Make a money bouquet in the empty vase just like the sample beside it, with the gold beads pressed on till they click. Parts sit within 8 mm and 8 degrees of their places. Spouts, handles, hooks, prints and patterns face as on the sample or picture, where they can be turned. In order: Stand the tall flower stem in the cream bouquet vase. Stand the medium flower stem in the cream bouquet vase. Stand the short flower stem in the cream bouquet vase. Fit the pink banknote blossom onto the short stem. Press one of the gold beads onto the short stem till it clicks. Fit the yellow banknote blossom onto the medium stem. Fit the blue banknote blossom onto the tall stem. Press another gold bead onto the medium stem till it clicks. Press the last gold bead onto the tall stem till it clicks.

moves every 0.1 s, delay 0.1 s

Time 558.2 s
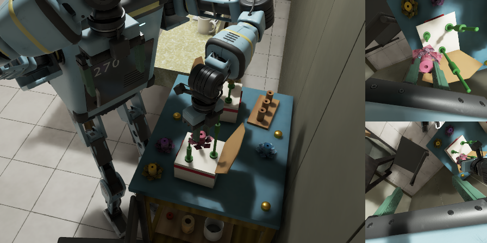C548 R466628393501600500577500564110e399610383 L515706420500600500578500562027e556639485

L482503516499500499500
L483505515
L490511510
L497517504e500505498
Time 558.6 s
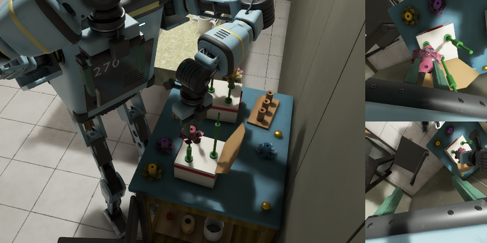C548 R466628393501600500577499564110e399610383 L508709426501600499578500562027e556640485

L500523501
L501527499
L501525500
L500519500
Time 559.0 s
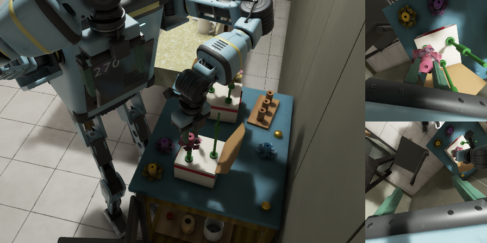C548 R466628393501600500577499564110e399610383 L508719426501600499578500562027e557645484

L500510500
hold
hold
L500500500500500500520
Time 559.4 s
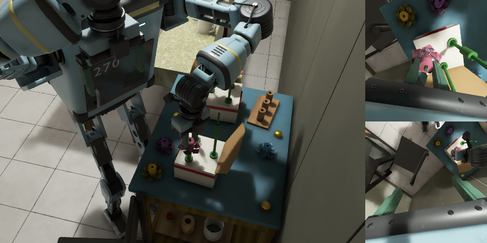C548 R466628393501600500577499564110e399610383 L508722426501600499578500562027e557646484

hold
hold
hold
L500498500
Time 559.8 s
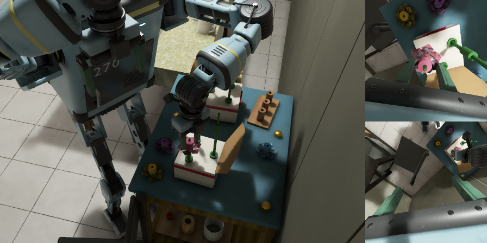C548 R466628393501600500577500564110e399610383 L508722426501600499578500562047e557646484

L500489500
L502478501
L508470506e504481512
L516467512
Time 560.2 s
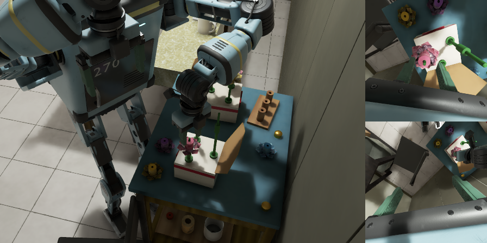C548 R466628393501600500577499564110e399610383 L510714427501600499578500562047e558642486

L527471520499498499500
L536479527499497499500
L543490529499497498500
L546500529498497498500e519501548
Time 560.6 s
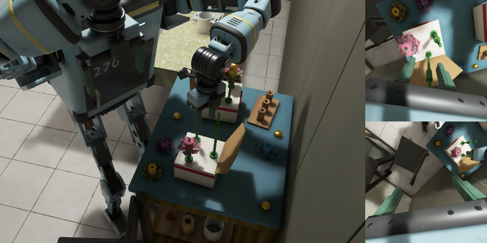C548 R466628393501600500577499564110e399610383 L524704437502600497576500565047e565638503

L547509528498496498500e516505547
L547513526498496498500e513510545
L547518523499496498500e510513540
L546521521499496498500e507514536
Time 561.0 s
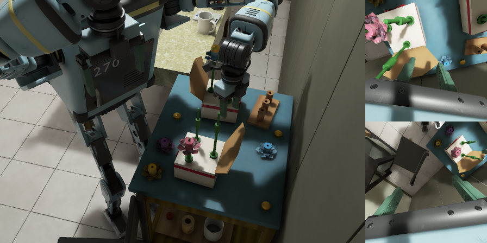C548 R466628393501600500577499564110e399610383 L545709449505600494572500569047e571641523

L546524519498496497500e505515533
L546525518497496497500e503515530
L545530518498495498500e502516526
L543531516498495498500e501515522
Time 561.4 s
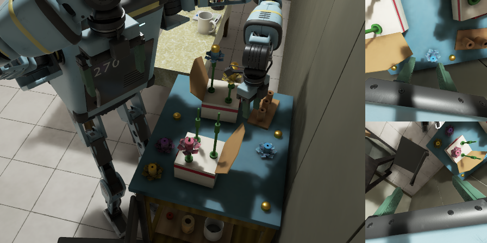C548 R466628393501600500577499564110e399610383 L565721457509599492568500574047e573648536

L541533515498496497500e500515517
L539536515498496497500e500515513
L537539514498496498500e500515509
L534541514498496498500e500516505
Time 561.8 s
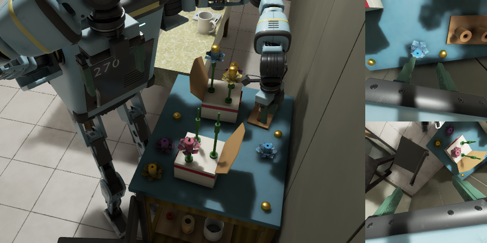C548 R466628393501600500577499564110e399610383 L582737464512599490563500578047e573655542

L532540513498497498500e499515503
L530540513499497498500e499515500
L523533511499497498500e500513498
L515524508e500509498
